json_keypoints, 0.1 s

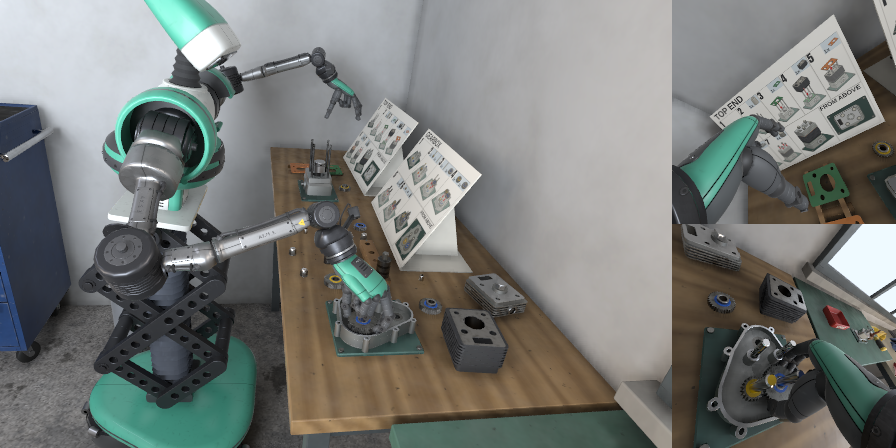R 455 -453 40, -1 1 -100, 83 -56 -1, 50, tips 15 13 125, 24 78 125, 6 78 125, -10 43 56, -22 42 51. L 502 486 225, 0 -1 -100, -99 -16 0, 96, tips 15 12 123, 23 -106 124, 6 -106 125, -10 -40 70, -21 -37 69. Base. Camera 280 -1146 574, 13 89 -43, 99 -10 10
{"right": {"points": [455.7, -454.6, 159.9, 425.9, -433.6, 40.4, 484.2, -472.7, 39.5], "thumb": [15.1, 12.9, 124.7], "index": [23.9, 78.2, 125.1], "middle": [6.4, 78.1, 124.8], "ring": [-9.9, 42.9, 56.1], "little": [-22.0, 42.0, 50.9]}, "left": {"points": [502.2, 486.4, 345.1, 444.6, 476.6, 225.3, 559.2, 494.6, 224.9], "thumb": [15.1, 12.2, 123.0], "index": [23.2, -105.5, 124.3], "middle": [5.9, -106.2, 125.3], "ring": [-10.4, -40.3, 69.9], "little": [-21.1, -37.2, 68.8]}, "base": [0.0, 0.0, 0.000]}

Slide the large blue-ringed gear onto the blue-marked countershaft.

{"right": {"points": [455.9, -454.7, 159.2, 432.2, -437.7, 39.5, 478.0, -468.5, 38.8], "thumb": [17.0, 33.0, 122.0], "index": [22.8, 68.6, 124.2], "middle": [5.8, 69.0, 122.9], "ring": [-10.1, 42.7, 56.0], "little": [-21.6, 42.0, 50.8]}, "left": {"points": [502.3, 486.4, 345.0, 444.7, 476.6, 225.2, 559.3, 494.7, 224.9], "thumb": [15.1, 12.0, 123.1], "index": [23.1, -105.7, 124.2], "middle": [6.0, -106.2, 125.3], "ring": [-10.3, -40.2, 66.0], "little": [-20.7, -38.2, 62.0]}}
